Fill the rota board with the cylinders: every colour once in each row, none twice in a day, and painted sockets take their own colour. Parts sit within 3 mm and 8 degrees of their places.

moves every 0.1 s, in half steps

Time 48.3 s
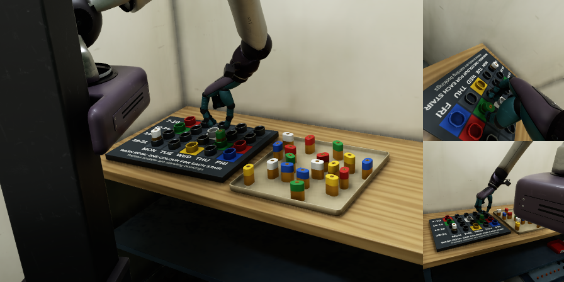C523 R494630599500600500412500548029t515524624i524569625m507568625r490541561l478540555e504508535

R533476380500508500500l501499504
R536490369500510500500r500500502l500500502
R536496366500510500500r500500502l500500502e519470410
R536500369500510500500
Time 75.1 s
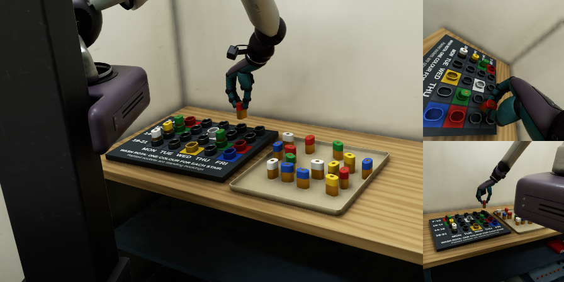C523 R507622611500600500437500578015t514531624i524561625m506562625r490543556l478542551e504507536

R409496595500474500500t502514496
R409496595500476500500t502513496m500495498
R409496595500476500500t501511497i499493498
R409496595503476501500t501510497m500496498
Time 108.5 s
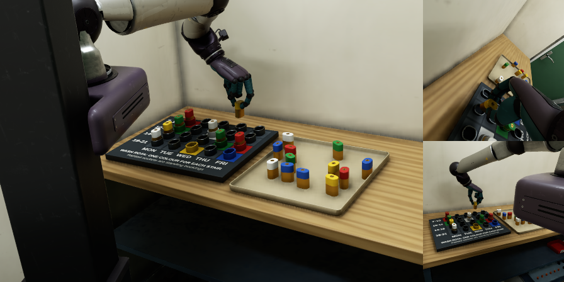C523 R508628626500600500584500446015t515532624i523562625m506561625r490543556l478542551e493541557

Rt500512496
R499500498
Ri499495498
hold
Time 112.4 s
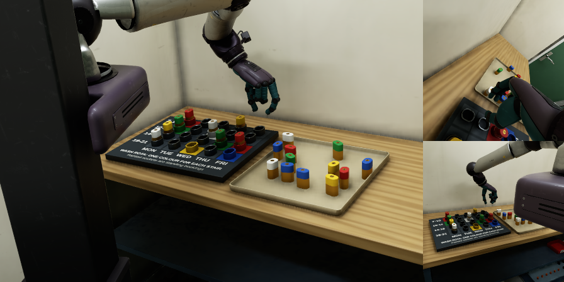C523 R525627607500600500583500445028t515525624i524568625m506569625r490540565l479539558e507536541

R584500397
R584498400500504500500
R583498398
R583498398500504500500
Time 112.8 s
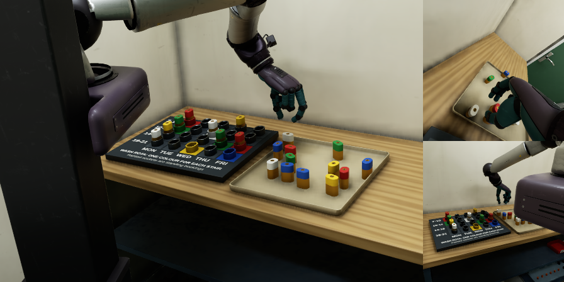C523 R540627589500600500582500443029t515525624i524569626m506569625r490540566l478539559e514532526

R585498399e526488413
R584498397500504500500e522492418
R584498397e517490418
R583498398500504500500e514494428
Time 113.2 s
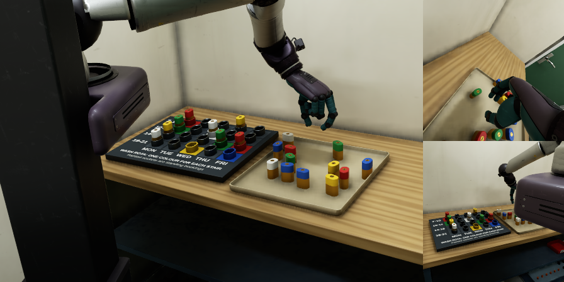C523 R555627572500600500581500441029t515525624i524569626m506569625r490540566l478539559e519530511

R582498401e509492428
R580500402e507498432
R578504406499502498500
R565514419
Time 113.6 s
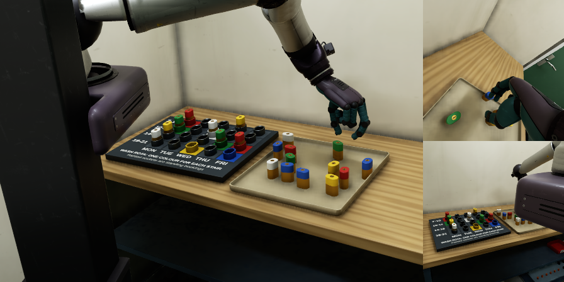C523 R570628555500600500580500440029t515525624i524569626m506569625r490540566l478539559e520529499

R550524438500502500500
R531532459
R516534476
R504528491
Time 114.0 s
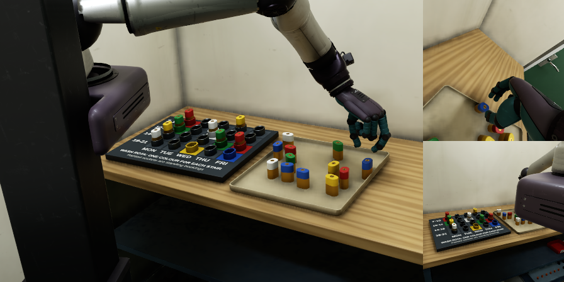C523 R577633546499600500580501440029t515525624i524569626m506569625r490540566l478539559e520532495

R500520496
hold
hold
hold
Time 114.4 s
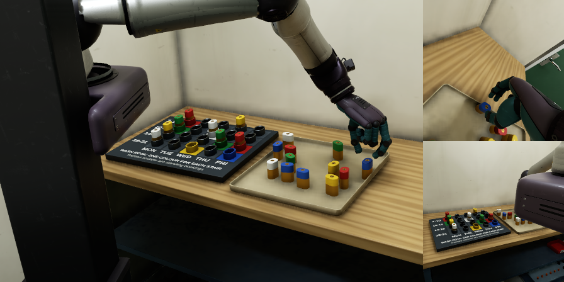C523 R578636546500600500580500440029t515525624i524569626m506569625r490540566l478539559e521534495

hold
hold
R497498499
hold
R496498500
hold
R497498499
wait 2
R496510498
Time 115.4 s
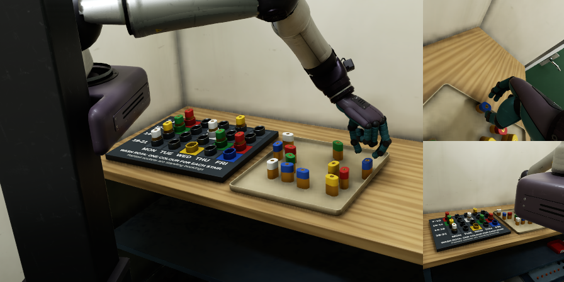C523 R577636546500600500580500440029t515525624i524569626m506569625r490540566l478539559e521534495

R496522498
R496530498
R497530499
R497526499
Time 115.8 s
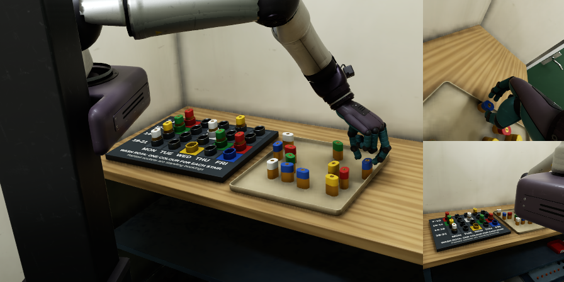C523 R577640546500600500580500440029t515525624i524569626m506569625r490540566l478539559e521537496

R497520499
R499512498
hold
hold
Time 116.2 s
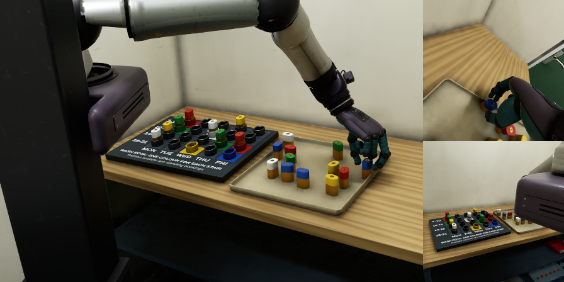C523 R577643546500600500580500440029t515525624i524569626m506569625r490540566l478539559e521539497

R497498499
hold
Rt500505500i500494500m500496500
hold
Ri500494500m500496500
Rt500504500i500496500m500496500
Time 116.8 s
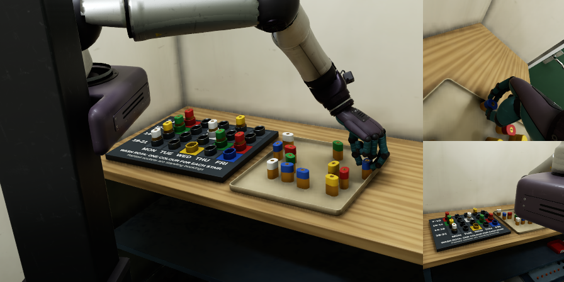C523 R577643546500600500580500440019t515529624i524563626m506565625r490540566l478539559e521539497

Rm500496500
Rt500502499i499497499m501500500
Rt501510497i499494498m500497498r500500498l501500498
Rt502517495i498491497m500494497r500500497
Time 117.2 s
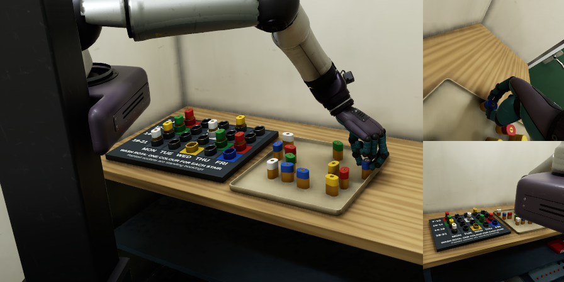C523 R577643546500600500580500440016t515531624i524561625m506563625r490540565l479539559e521539497

R499494498t502518494i498491497m499493497l501500497
R499476498i498490496r500500497
R497452499t502517494i498489496m500492497r500500497l500500498e500474486
R492424503m500492497r500500497l500500498e499454479
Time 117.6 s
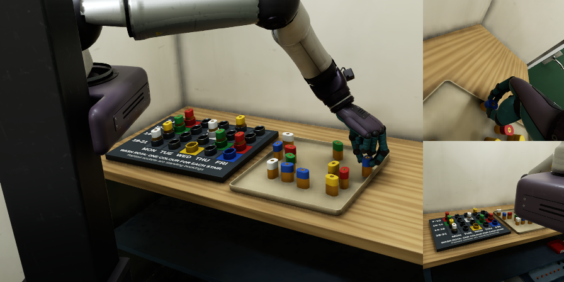C523 R577640546500600500580500440014t515532624i523561625m506562624r490540562l479540556e521537496

R483406511r500500497l500500498e498442485
R459412533e497444502
R434430556499498498500i499489497r500501497l500501498e495452518
R413458576e496472538
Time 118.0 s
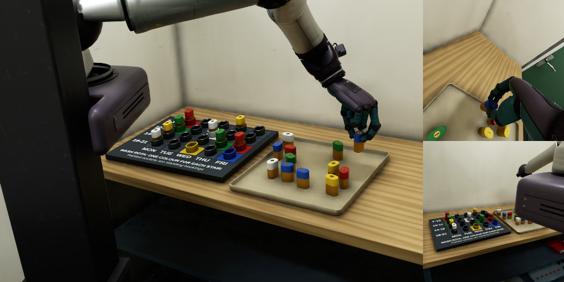C523 R572626551500600500580500440014t515532624i524561625m506562624r490540559l479540554e520527496

R404478584500498500500
R399490587500496500500t502515495r499501499l500501498
R399494587i498491497m500493498
R397496588500496500500t502514496m500494498r499501499
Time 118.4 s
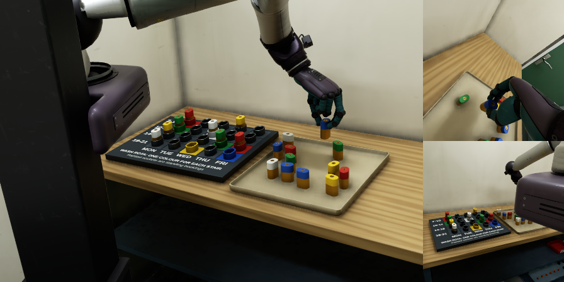C523 R555623566501600500581499441014t514532624i524561626m506562625r490542557l478541551e519525506

R397496588r500501499e488512574
R397496588t502513496i498492497e484514576
R398496586500498500500m499495498e481518578
R399494587500496500500t503512497i499493498r500501500
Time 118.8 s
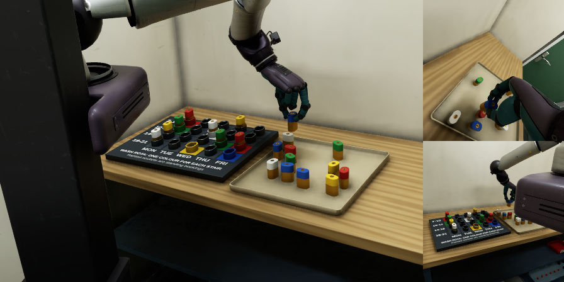C523 R537623582501600500582499442015t514532624i524561625m506562625r490542556l478541551e516527519

R397496588
R397496588501496502500
R397496588
R401496586500496500500t501512496e456520584
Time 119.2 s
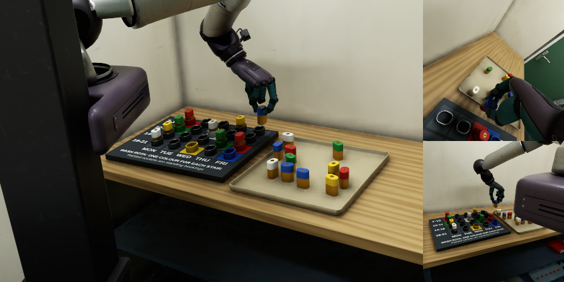C523 R520622597500600500583500444015t516532624i524561626m506562625r490543556l478541551e510529534

R405498581500496500500t501511497e454526581
R416506569m500496499
R432512557t501510497
R453520539
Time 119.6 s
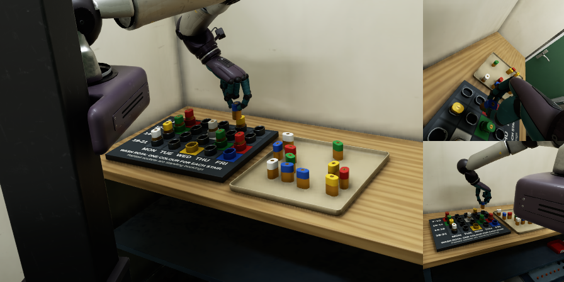C523 R504623611500600500584500446015t515531624i524561626m506562625r490543556l478541551e503534547

R472526523i499493498m500496498
R486524509
R495520503t501510497i499494498m500497498
hold
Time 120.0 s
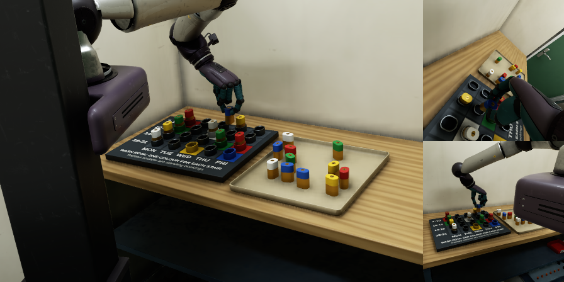C523 R501628614500600500584500445015t515531624i524561626m506562625r490543556l478541551e499537551

hold
Rt501511497i498493498m500496499
Rt501512496m500495498
Ri498492497
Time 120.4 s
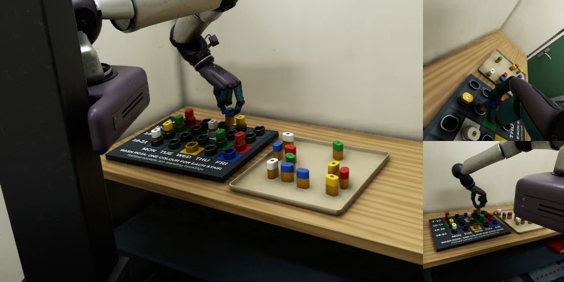C523 R501628614500600500584500446015t515532624i524561626m506562625r490543556l478541551e499538551

hold
hold
R501498497t502514496m500494498
Rt503516495i499491497
